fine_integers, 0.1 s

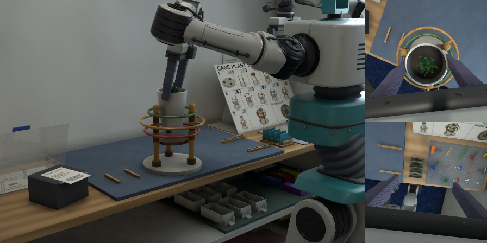R 436 -220 304, 0 0 -100, 0 -100 0, 128. L 414 325 251, 18 12 -98, 54 -84 -1, 93. Base. Camera -804 1261 552, 75 -61 -25, -63 -78 0
43558,-21981,30359,-31410,2,-2,12800,41392,32542,25091,-29352,-8596,-3178,9299,0,0,0

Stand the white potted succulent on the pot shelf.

43539,-22006,30361,-31409,3,-6,12800,41354,32518,22989,-29370,-8586,-3159,8304,-7,4,-3
